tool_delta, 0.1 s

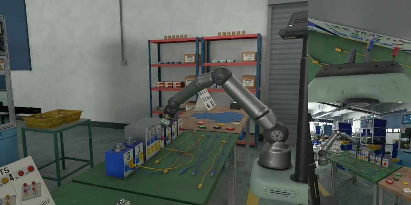R 19 455 1646, -42 91 5, 11 0 99, 24. Base. Camera 587, 0 15 99, 100 3 0

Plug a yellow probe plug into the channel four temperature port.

R501481505508500484500 B500500500
